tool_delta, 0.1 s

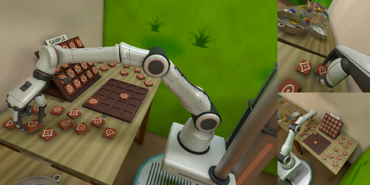R -370 563 536, -1 100 -2, -59 -3 -80, 25, tips 21 33 176, 21 98 178, 9 62 98, -14 57 88, -30 57 79. Base. Camera 602, 8 55 83, 99 -14 0

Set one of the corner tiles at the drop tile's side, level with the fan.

R509483471499499505485t501513497i501489498m500500496r500501496l500501497
